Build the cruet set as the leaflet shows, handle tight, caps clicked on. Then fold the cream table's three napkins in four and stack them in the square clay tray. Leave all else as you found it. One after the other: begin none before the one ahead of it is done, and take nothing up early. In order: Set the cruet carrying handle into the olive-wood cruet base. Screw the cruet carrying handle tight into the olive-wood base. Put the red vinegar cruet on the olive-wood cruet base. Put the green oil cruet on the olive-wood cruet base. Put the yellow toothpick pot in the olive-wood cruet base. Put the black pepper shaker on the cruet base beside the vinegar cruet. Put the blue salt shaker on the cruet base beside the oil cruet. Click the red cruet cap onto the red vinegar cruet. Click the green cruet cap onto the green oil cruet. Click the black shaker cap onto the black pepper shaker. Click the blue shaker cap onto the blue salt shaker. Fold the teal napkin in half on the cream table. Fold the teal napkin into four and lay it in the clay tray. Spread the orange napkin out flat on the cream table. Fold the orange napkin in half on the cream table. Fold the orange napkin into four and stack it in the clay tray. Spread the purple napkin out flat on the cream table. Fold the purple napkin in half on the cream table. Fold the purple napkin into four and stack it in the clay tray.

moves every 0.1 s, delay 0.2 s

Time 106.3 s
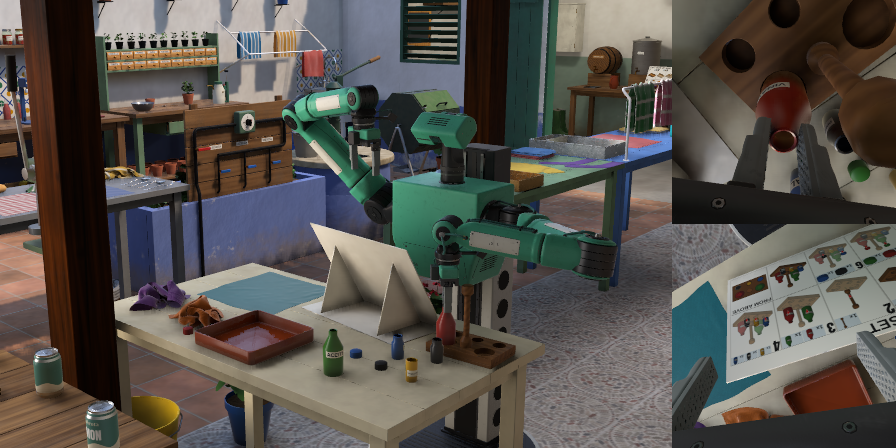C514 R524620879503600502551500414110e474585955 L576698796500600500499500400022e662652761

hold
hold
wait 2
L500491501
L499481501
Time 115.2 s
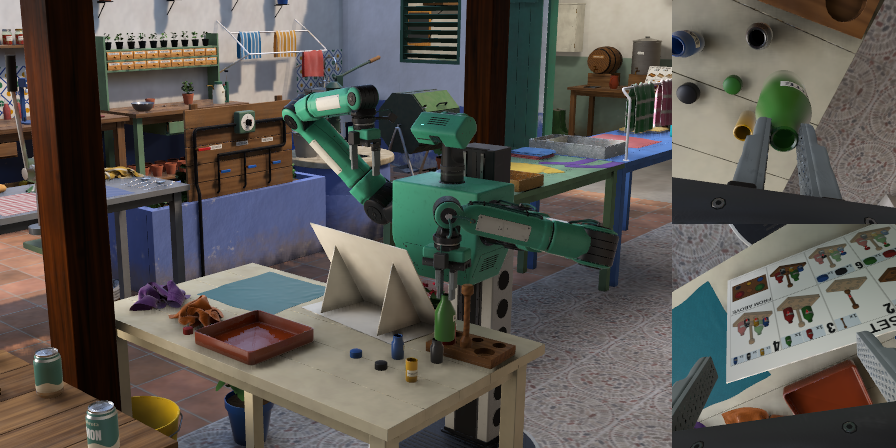C514 R524620879503600502551500414110e474584955 L573677761499600500588501452021e662645762

L527498508500483500500
L527498512500483500500
L528498517500483500500
L526499522500483500500
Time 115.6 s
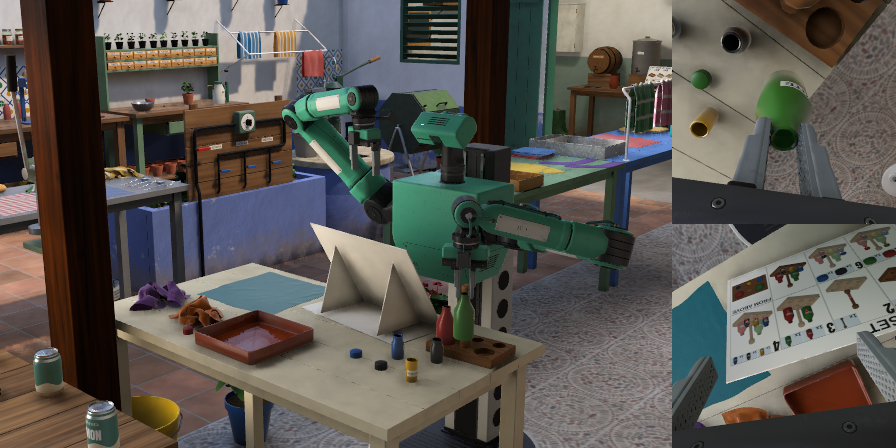C514 R524620879503600502551500414110e474584955 L584677763499600500597501475021e673646766

L523500526500483500500
L520504526501484499500
L516509522501486499500
L510519515500491500500
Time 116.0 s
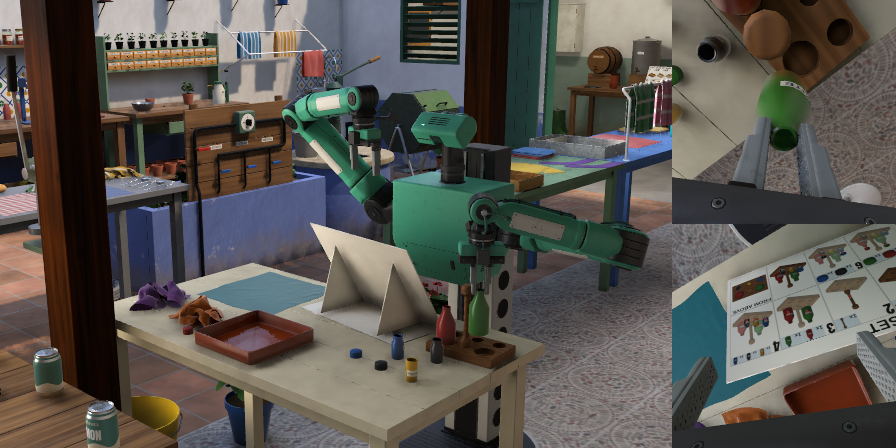C514 R524619879503600502551500414110e474584955 L595678773499600500600501500021e683648771

L505527508
L503525504
L501517502
L500507502
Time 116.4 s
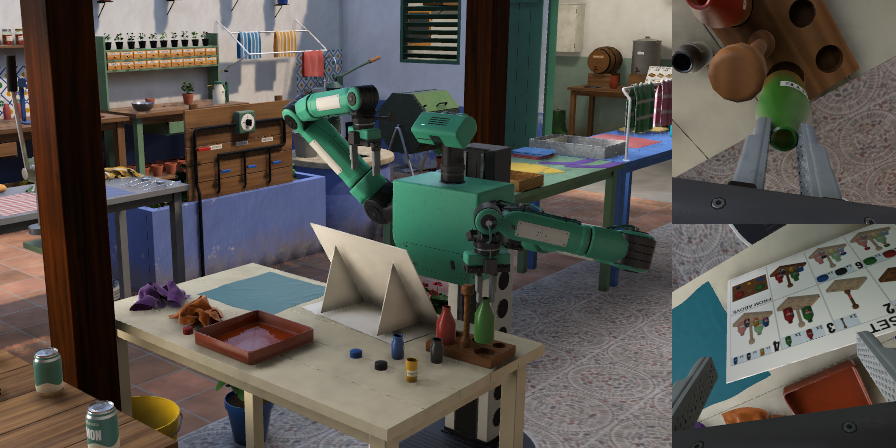C514 R524620879503600502551500414110e474584955 L598687778500600500599500511021e689651774

hold
L500499501
hold
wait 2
L499498502
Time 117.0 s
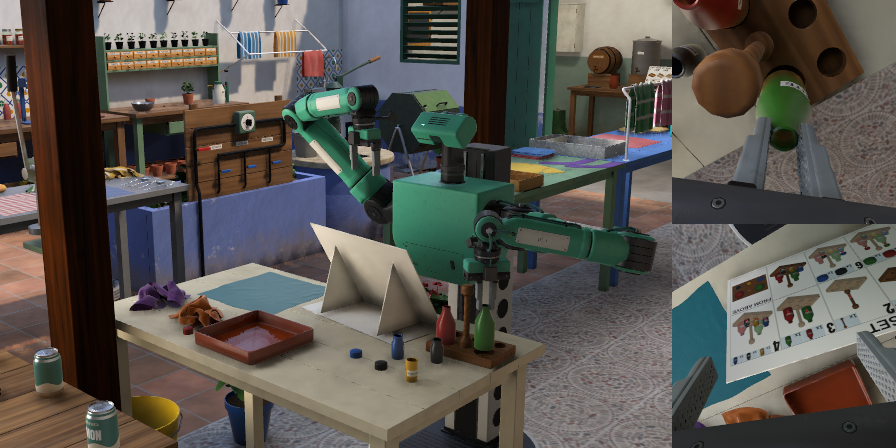C514 R524620879503600502551500414110e474584955 L598690778500600500599500511021e690653775

hold
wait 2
L500500501
L500502501
L501503501
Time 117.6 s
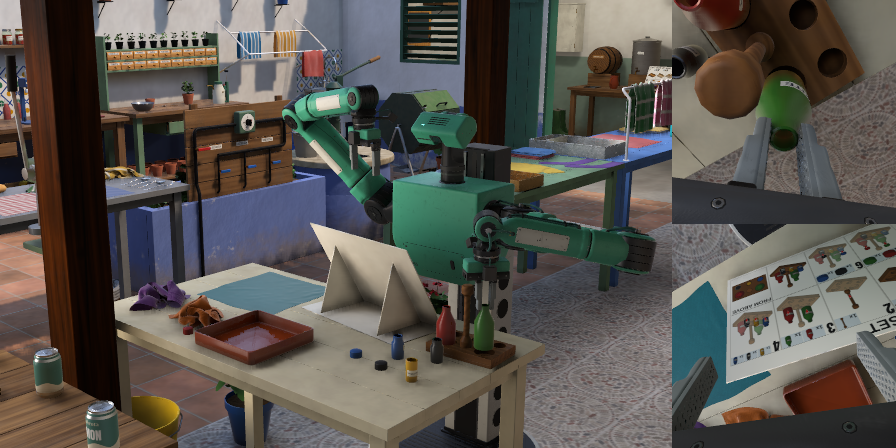C514 R524620879503600502551500414110e474584955 L598690778500600500599500511021e690652774

L501503501
L500503501
L500503501
L500503502
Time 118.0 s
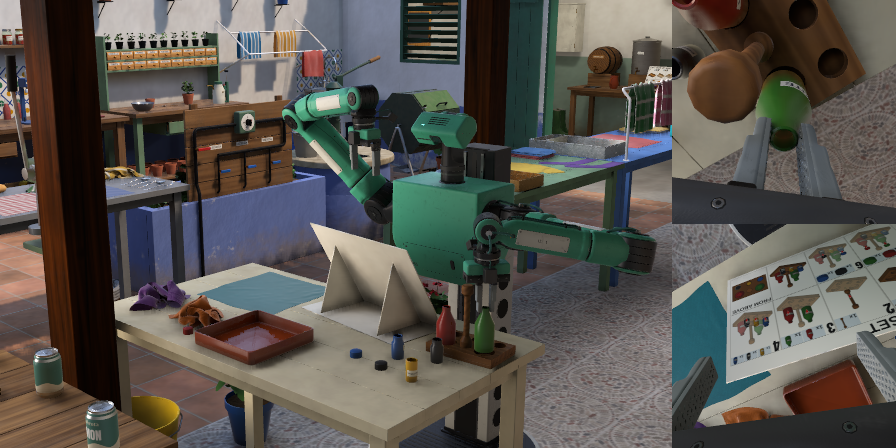C514 R524620879503600502551500414110e474584955 L598692778500600500599500511021e690653775

L500503502
L500503501
L500503501
L500504501
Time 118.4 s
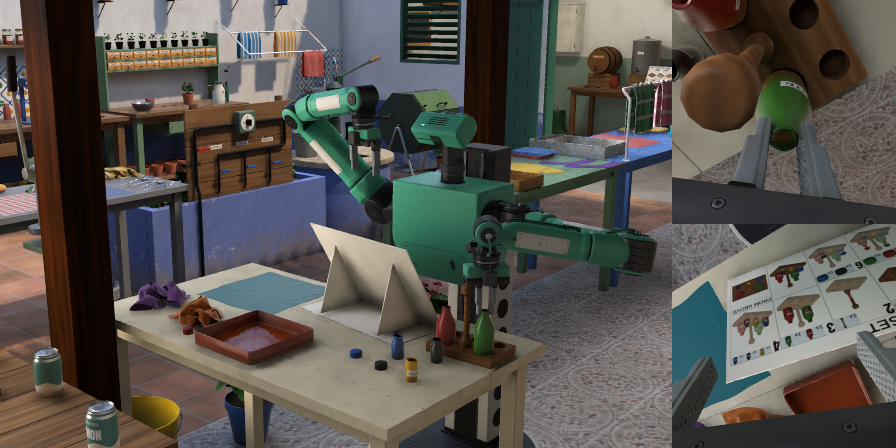C514 R524620879503600502551500414110e474584955 L598694778500600500599500511021e690653775

L500504501
L500503501
L500503501
L500503501
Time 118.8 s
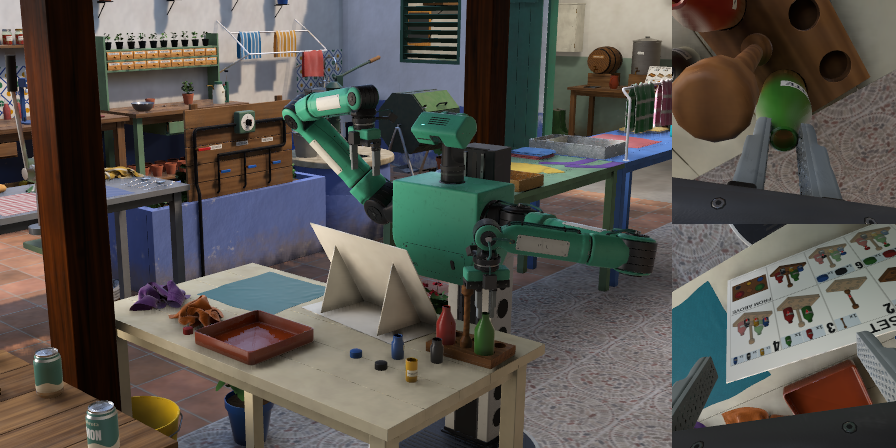C514 R524620879503600502551500414110e474584955 L598696778500600500599500511021e690654775

L500503501
L500503501
L500504501
L500499501
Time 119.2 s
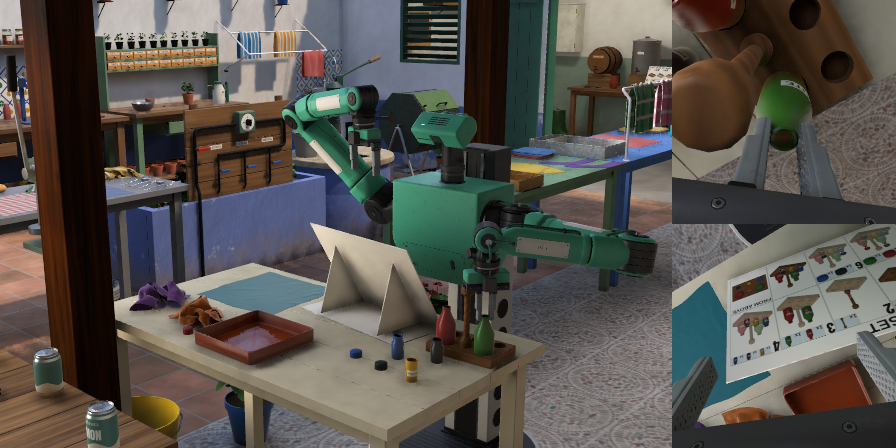C514 R524619879503600502551500414110e474584955 L598698778500600500599500511021e691654775

hold
hold
hold
hold
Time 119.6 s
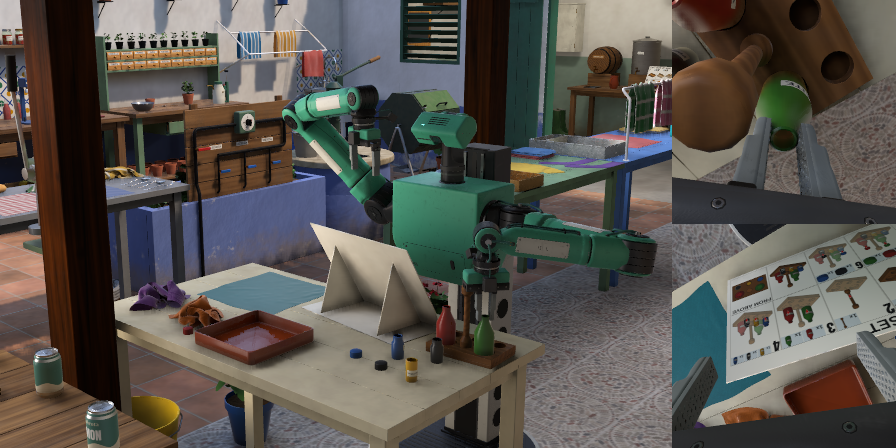C514 R524620879503600502551500414110e474584955 L598698778500600500599500511021e691654775

hold
L500499501500500500512
hold
hold
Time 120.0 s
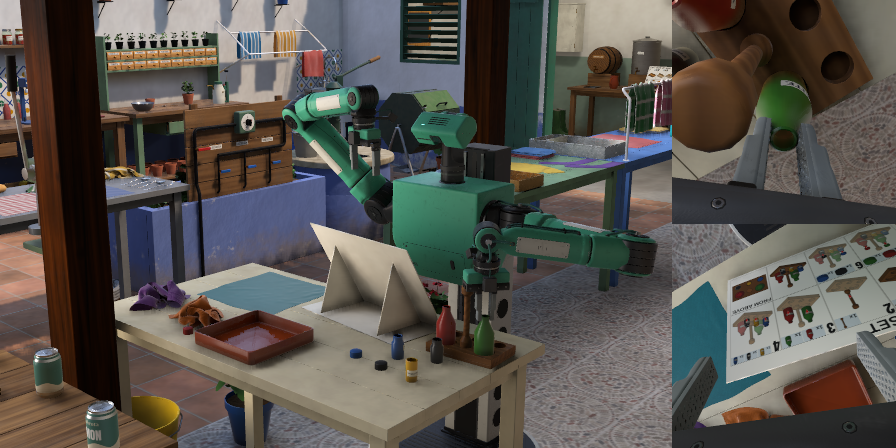C514 R524620879503600502551500414110e474584955 L598698778500600500599500511021e691654775

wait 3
R500498502 L500498502
R500495502e499495499 L500494502e499495499
R500489501e499489499 L500488501e499489499
R500483501e500483499 L500482501e499482499
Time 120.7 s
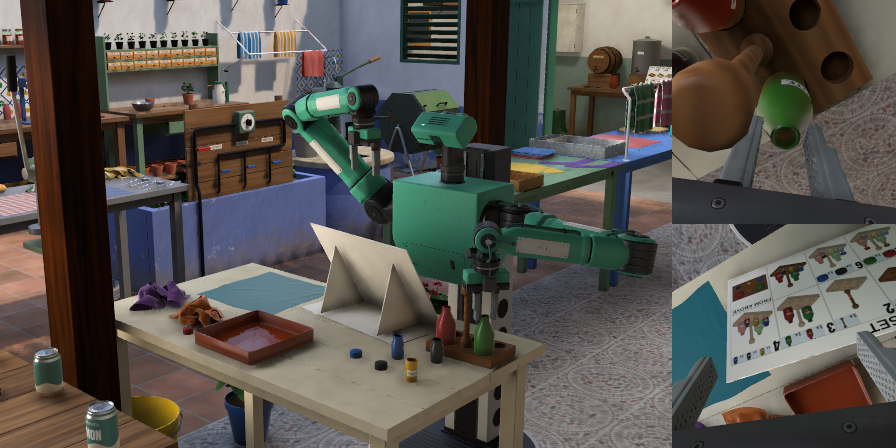C514 R524619879503600502551500414110e474584955 L598697778500600500599500511033e691654775

R500478502e500480499 L500477501e499480499
R501473502e500477499 L500472501e498477499
R500472502e500477498 L500472501e498476499
R500475502e500478499 L500475501e499477499
